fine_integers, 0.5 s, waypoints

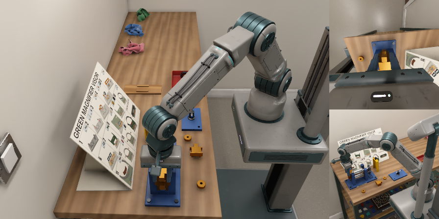R 473 415 994, 0 0 -100, 100 1 0, 30. Base. Camera 432 913 1684, 4 -76 -65, -100 -4 -2
47322,41456,99439,22137,22286,51,3048,0,0,0

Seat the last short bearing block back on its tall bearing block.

46511,40276,104472,22136,22264,62,3048,-15,2,-1
